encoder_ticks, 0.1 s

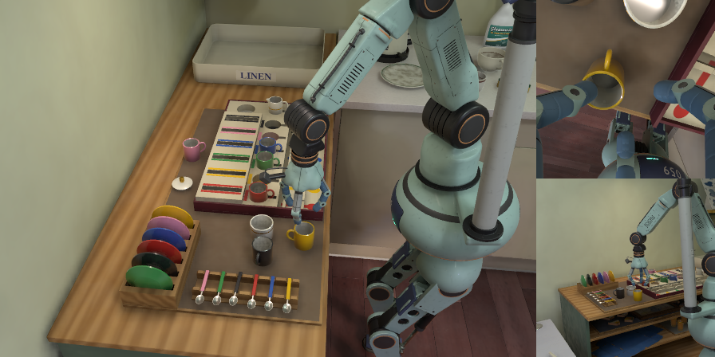R joints -32 15 119 -6 41 136, 345 214 104, 0 -1 -100, -17 -99 1, 56, tips 0 -36 146, 31 18 147, -31 18 146. Torso joints 304. Base. Camera 315 1126 940, 9 -77 -63, -99 -12 0
1684,2219,3402,1983,2519,3595,56,0,-36,146,31,18,147,-31,18,146,304,0,0,2048

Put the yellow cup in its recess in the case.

1654,2244,3401,1984,2495,3666,56,0,-36,146,31,18,147,-31,18,146,304,0,0,2048
